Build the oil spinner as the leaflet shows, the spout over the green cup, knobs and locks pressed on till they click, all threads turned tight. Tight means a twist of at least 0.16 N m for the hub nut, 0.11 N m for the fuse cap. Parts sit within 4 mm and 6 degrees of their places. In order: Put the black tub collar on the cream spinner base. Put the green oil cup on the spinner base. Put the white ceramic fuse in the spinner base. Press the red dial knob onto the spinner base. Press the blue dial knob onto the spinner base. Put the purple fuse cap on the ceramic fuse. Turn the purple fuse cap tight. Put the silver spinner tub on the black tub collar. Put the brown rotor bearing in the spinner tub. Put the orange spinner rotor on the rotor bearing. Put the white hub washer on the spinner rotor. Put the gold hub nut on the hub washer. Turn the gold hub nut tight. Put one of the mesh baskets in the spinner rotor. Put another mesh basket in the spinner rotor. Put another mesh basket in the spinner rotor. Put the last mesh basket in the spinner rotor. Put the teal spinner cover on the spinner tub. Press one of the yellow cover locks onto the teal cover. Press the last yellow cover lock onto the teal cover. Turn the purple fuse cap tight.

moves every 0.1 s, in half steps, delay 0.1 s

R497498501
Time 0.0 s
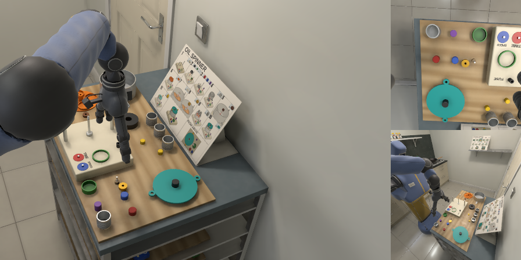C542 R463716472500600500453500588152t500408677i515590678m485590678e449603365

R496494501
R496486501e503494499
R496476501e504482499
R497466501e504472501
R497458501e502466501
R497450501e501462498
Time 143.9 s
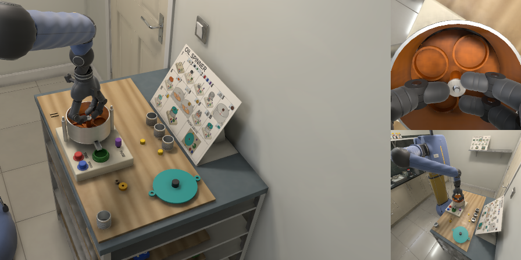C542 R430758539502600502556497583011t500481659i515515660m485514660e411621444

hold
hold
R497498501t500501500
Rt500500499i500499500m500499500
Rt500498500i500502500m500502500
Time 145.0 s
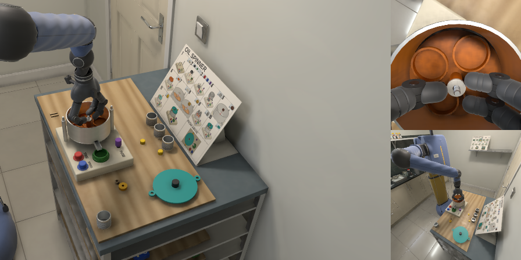C542 R430759539502600502556497583018t500479659i515519660m485519660e411622444

hold
R499492502t500492500i500508500m500508500
R499484502t500491500i500509500m500509500e499490497
R498472499500496500500e497480497
R499462497500490500500
R505458491500476500500
R513460481500460500500
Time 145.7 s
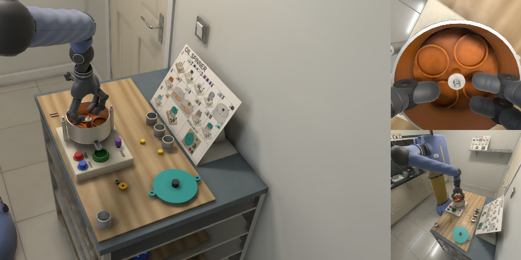C542 R430754538502600502554497584035t500470658i515528660m485528660e410618443

R522468467500442500500e486468478
R529476457500430500500e484468473
R537486447499426502500e483474469
R542496438500426500500e483482469
R548504432498426499500e485484474
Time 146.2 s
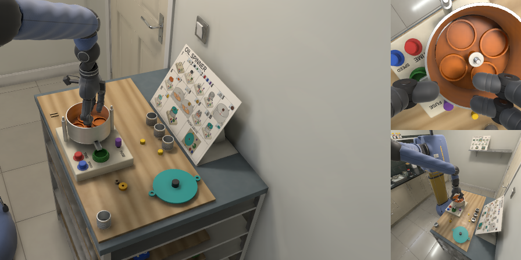C542 R437748529501600503503497600036t500470658i515528660m485528660e406609436

R546510431498424499500e488490479
R546516433498424499500e491496482
R546516433499426497500e492492487
R546518433499426497500e494492492
R543520434498426499500e497498495
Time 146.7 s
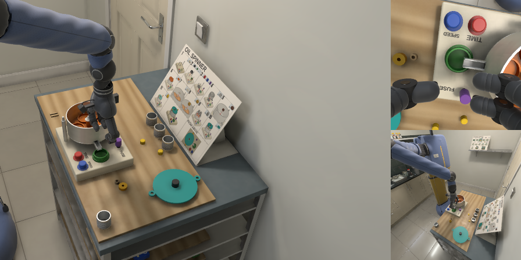C542 R451751510499600502438498578036t500470658i515528660m485528660e403605430

R542524436498426499500e499514491
R541530442501428498500e499532485
R537538447501426498500e498554476
R530542453499426497500e497570472
R523548461499426497500e497584472
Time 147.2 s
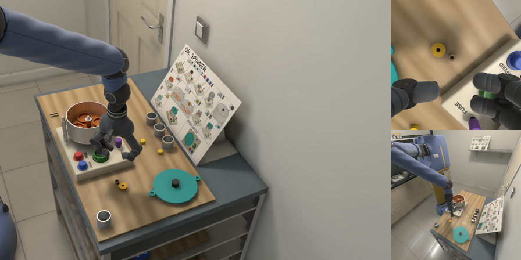C542 R462759493498600501402498522036t500470658i515528660m485528660e402610427

R518548472499426497500e497580478
R511548480499428497500e499572489
R506544489501434498500e500560494
R502536494501450498500
R501528498501466498500
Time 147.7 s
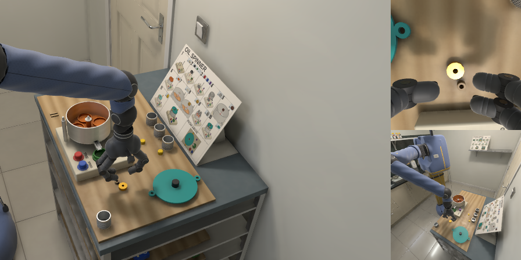C542 R468773486499600500410499457036t500470659i515528660m485528660e401628422

R497518501501482498500
R497508503
R497502501
hold
R497498501
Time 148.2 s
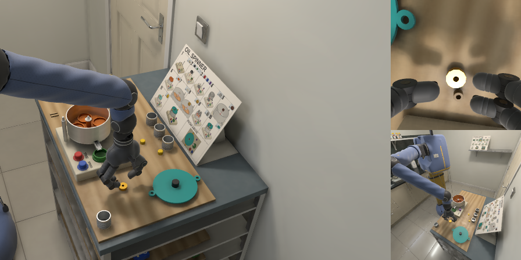C542 R468778485500600501418500443036t500470658i515528660m485528660e402631422

hold
hold
R497504503
R497516503
R497530501
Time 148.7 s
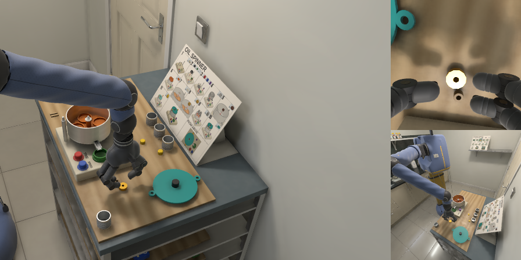C542 R468779485500600501418500443036t500470658i515528660m485528660e402631423

R500538500
R499534502
R497522503
R497506501
hold
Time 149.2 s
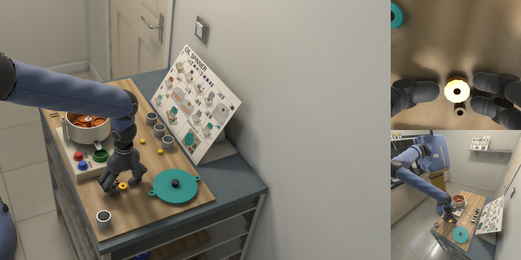C542 R468787485499600501418500443036t500470658i515528660m485528660e403637425

hold
hold
Rt500506500i500497500m500496500
Rt500507500i500495500m500495500
Ri500495500m500495500
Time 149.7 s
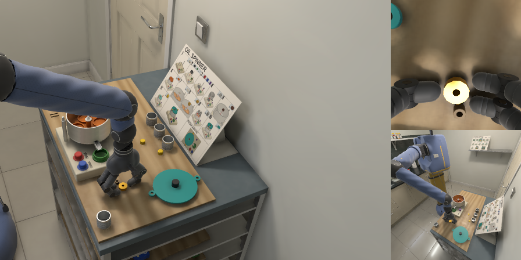C542 R468788485500600501418500443032t500473659i515527660m485527660e403637425

Rt500503500i500495500m500495500
Rt500497500i500495500m500495500
Ri500495500m500495500
Ri500495500m500495500
Ri500495500m500495500
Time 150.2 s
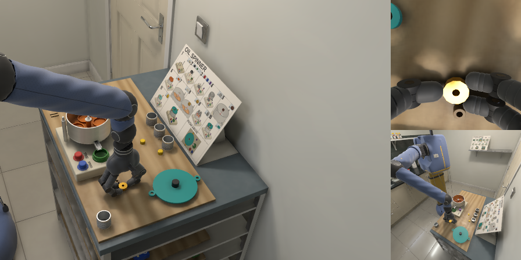C542 R468788485500600501418500443024t500473659i515519660m485519660e403637425

Ri500495500m500495500
Rt500503499i500499499m500499499
Rt500506498i500499498m500499498
Rt500508498i500497498m500497498
Rt500508498i500495498m500496498
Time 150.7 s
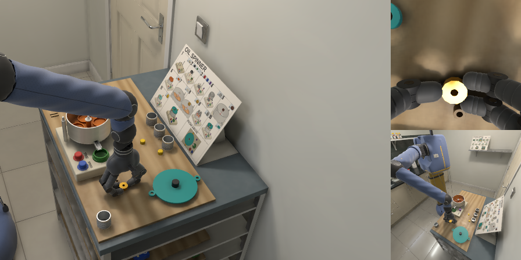C542 R468788485500600501418500443020t500474658i515517660m485517660e403637425

R497486501i500494498m500494498
R497472503
R496448507498490499500
R491426514500474500500t500507497
R479410531500456500500
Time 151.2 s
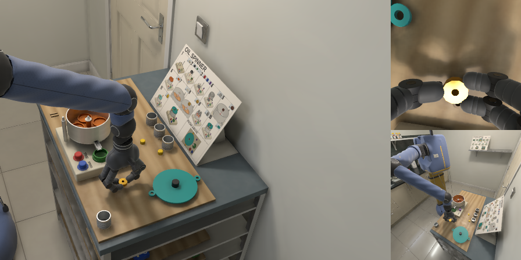C542 R468780486500600500421500439019t500475659i515517660m485516660e402634424

R466408545500440500500e494456492
R454410567500430500500
R446422579499430502500
R438432589499428502500
R435440594499428502500
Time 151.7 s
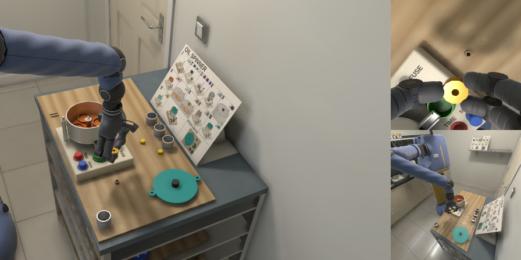C542 R457758501501600500467500405019t500475659i515517660m485516660e402619423

R432446595499430502500
R432448597501430503500e519456557
R435456594501430503500e518458559
R436464590499428502500e519466561
R444484578499430502500e521478564
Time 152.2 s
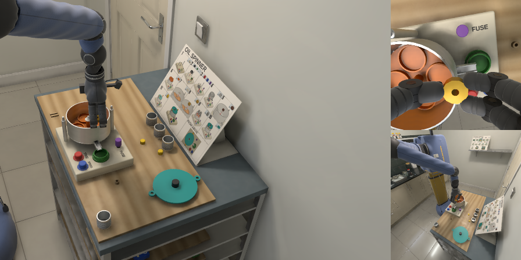C542 R439746526500600500533500405019t500475659i515517660m485516660e406606436

R455502565501432503500
R468522546501438503500
R477536530502448501500
R487534515500468500500
R494522504500488500500
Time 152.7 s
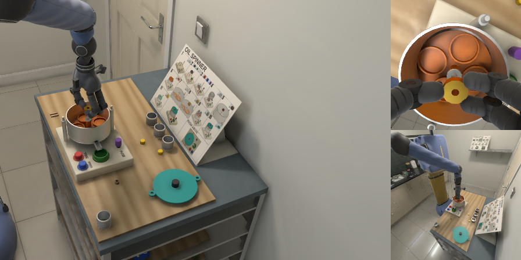C542 R430751539500600499578500437019t500475659i515517660m485516660e410604450

R497508503
hold
hold
R497498503
hold
hold
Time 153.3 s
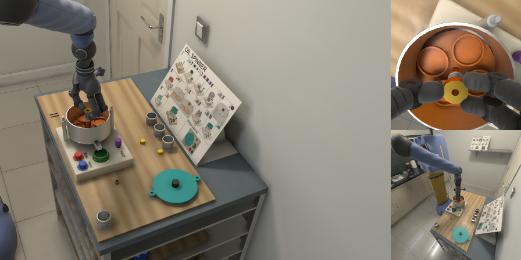C542 R430753539500600499579500439019t500475659i515517660m485516660e411606452

R498500499501500498500
R498502499
R497508501499500497500
R497510501
R497510501
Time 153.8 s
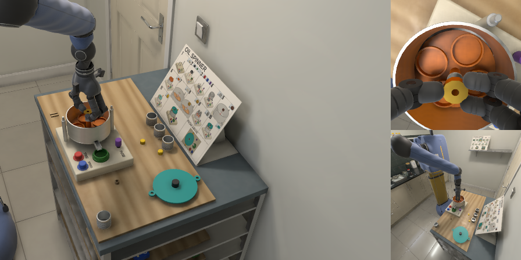C542 R430754539501600499579499439019t500475659i515517660m485516660e411607452

R499508502
hold
hold
hold
R497502501
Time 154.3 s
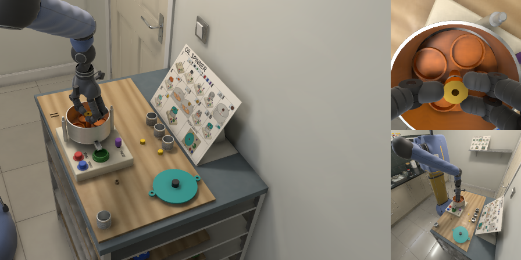C542 R430757539501600499579499439019t500475659i515517660m485516660e412608452

R497506501
R497504501500506500500
R497500501500518500500
R497500501500550500500e500514494
R497502503500582500500
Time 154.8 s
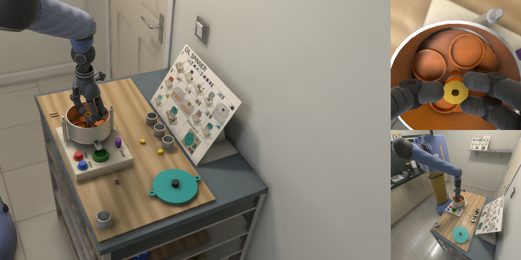C542 R430757539501600499573499431019t500476658i515517660m485516660e412609452

R497500503500598500500
R497500501498602499500
R497502503498600499500e501534485
R497500503500600500500
R497500503500602500500
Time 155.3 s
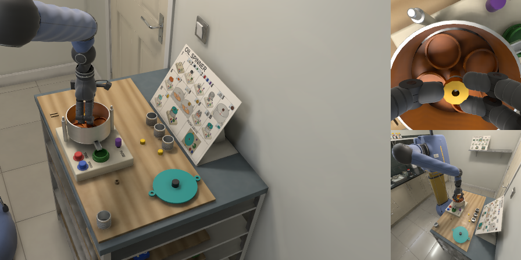C542 R430757539500600499492499400018t500476658i515517660m485516660e412616449

R497500503498602499500e499532489
R497500503498602499500
R497500503500602500500
R497500503500602500500e497530484
R497500503499600502500
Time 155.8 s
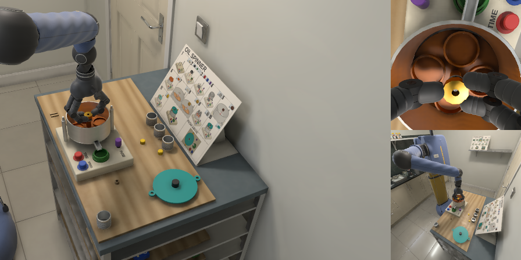C542 R430757539499600500415499447018t500476658i515517660m485516660e411625444

R497500503499600502500
R497500503498602499500
R497500501498600499500e497524489
R497500503500600500500
R497500503500602500500
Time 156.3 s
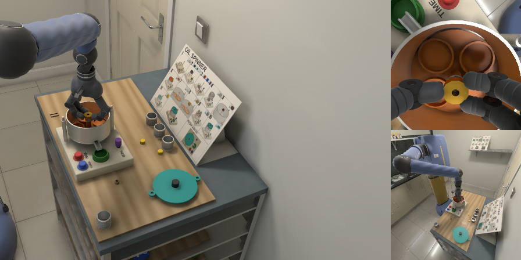C542 R430757539499600500407499536018t500476658i515517660m485516660e411631442

R497500501500602500500e497530491
R499500502498600499500
R497500501498598499500
R497500501500598500500e494526487
R497500501500598500500
